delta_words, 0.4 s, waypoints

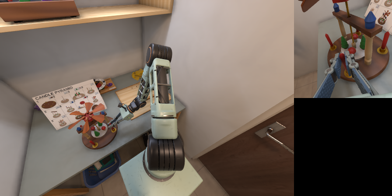R -266 670 338, -78 50 -37, -42 1 91, 12. Base. Camera 789, 0 74 67, 100 0 0

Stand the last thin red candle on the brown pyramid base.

R down 11 away 1 tipaway 0 close 3
